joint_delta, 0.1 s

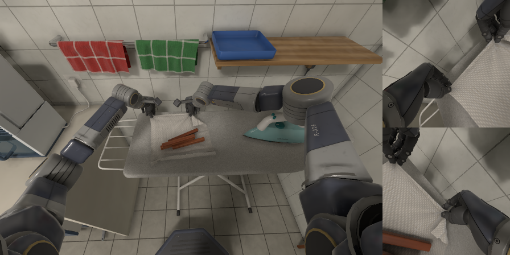R joints 13 89 -114 59 -105 38 -135, 664 -39 937, 0 0 -100, 96 27 0, 0, tips 18 47 124, 25 57 127, 3 44 125, -12 47 122, -28 49 110. L joints 28 60 -63 66 41 -63 16, 660 155 948, 0 0 -100, -97 23 0, 0, tips 15 -41 125, 21 -52 126, 4 -50 126, -13 -47 122, -28 -49 109. Torso joints 637. Base. Camera 112 -5 1494, 64 -4 -77, -7 -100 0

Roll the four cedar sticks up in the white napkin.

R497496500490500494492500t501527486i494478491m502495497r500500500l500500500 L500497500495500510492500t504469485i498518492m501508495r500499500l500499500 B500500500
